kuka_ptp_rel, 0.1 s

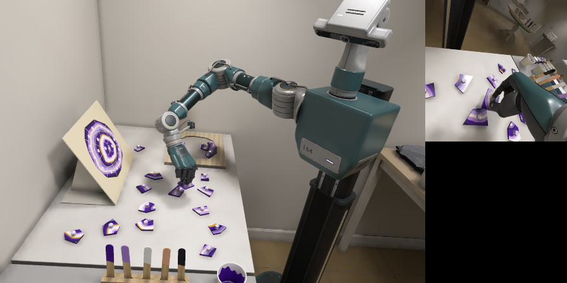R joints 74 91 -100 108 122 -65 -98, 325 -338 879, 0 0 -100, -14 99 0, 0, tips 15 36 124, 16 59 125, 7 44 63, -10 41 57, -22 41 52. Torso joints 719. Base. Camera 805 391 1512, -55 -69 -47, -81 58 10

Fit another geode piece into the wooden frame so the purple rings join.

PTP_REL {A1 1.23, A2 4.46, A3 -2.38, A4 1.51, A5 0.51, A6 3.38, A7 2.52}
GRIP(0.6)
SET_ring({ring_x -0.3, ring_y 1.2, ring_z -0.7})
